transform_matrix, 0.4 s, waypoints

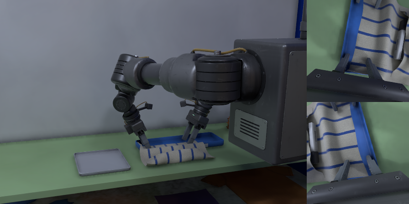R 651 3 20, 5 42 -90, 99 -11 0, 50. L 667 188 20, -6 -42 -90, -99 12 1, 50. Base. Camera -603 712 524, 89 -39 -23, -40 -92 1
right matrix: 0.103 0.994 0.047 0.651 0.899 -0.113 0.423 0.003 0.426 -0.002 -0.905 0.020; gripper: 0.050
left matrix: -0.103 -0.993 -0.056 0.667 -0.898 0.117 -0.424 0.188 0.428 0.007 -0.904 0.020; gripper: 0.050
base: 0.000 0.000 0.000

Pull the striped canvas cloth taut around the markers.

right matrix: 0.099 0.994 0.048 0.642 0.902 -0.110 0.418 0.003 0.420 0.002 -0.907 0.017; gripper: 0.022
left matrix: -0.097 -0.993 -0.070 0.658 -0.900 0.117 -0.419 0.189 0.424 0.022 -0.905 0.016; gripper: 0.024
